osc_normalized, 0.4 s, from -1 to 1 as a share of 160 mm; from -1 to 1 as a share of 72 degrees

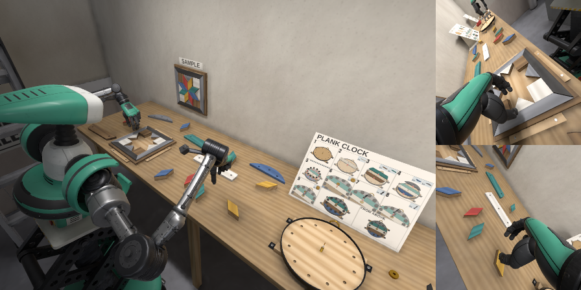R 394 -426 181, -1 0 -100, 87 49 -1, 40, tips 15 19 124, 24 74 126, 6 74 125, -10 41 66, -21 39 60. L 473 275 90, 0 0 -100, -1 100 0, 41, tips 15 -19 125, 24 -74 126, 6 -75 125, -10 -40 66, -21 -39 60. Base. Camera -97 -832 764, 64 52 -57, 64 -77 2

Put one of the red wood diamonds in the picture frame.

[0.000, 0.000, 0.000, 0.000, 0.000, 0.000, 0.18, 0.000, 0.000, 0.000, 0.000, 0.000, 0.000, 0.000, 0.000, 0.000, 0.000, 0.000, 0.000, 0.000, 0.000, 0.000, 0.001, 0.000, 0.003, 0.000, 0.000, 0.000, -0.01, 0.001, 0.078, 0.006, -0.018, -0.083, 0.006, -0.003, 0.109, -0.081, 0.000, 0.000, 0.000, 0.000, 0.000, 0.000, 0.000, 0.000, 0.000]
